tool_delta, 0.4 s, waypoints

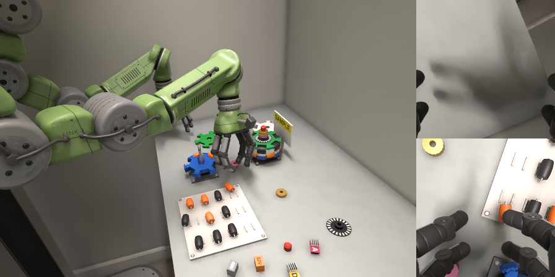R 30 441 596, 3 96 -27, -82 -14 -56, 33, tips 18 -25 147, 18 24 146, -18 24 146, -18 -25 147. L -186 466 899, 0 100 -1, -96 0 27, 123, tips 18 70 147, 18 -69 147, -18 -69 147, -18 69 147. Base. Camera 513, -5 51 86, 99 10 0

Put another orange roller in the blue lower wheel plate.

R523536536513500513499t500501499i500500500m500500500r500500499 L500500500500500500499t500500500i500500500m500500500r500500500 B500500500
